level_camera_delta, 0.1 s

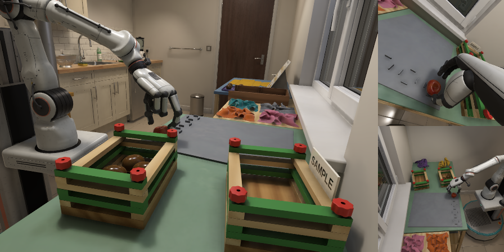R -92 265 815, 0 100 0, 90 0 -43, 68, tips 21 22 177, 34 111 178, 9 111 178, -14 57 94, -31 55 84. Base. Camera 347, 1 32 95, 100 -4 0

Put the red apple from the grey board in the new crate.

R500513500500500500506t500497500i500503500m500503500r500500500l501500499 B500500500
